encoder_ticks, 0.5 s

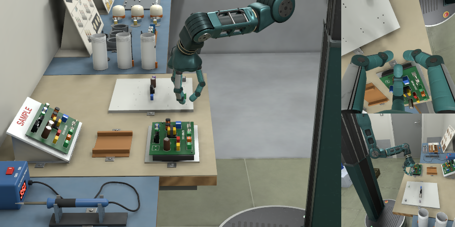R joints -40 -5 97 -40 -90 -95, 336 122 61, 0 0 -100, -69 73 0, 22, tips 0 -19 152, 17 10 153, -16 10 152. Torso joints 833. Base. Camera 115 1656 749, 15 -89 -43, -99 -16 -2
1597,1996,3157,1597,1027,970,22,0,-19,152,17,10,153,-16,10,152,833,0,0,2048

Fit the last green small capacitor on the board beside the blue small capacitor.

1882,1923,3204,1650,1253,716,22,0,-19,152,17,9,153,-16,10,152,833,0,0,2048
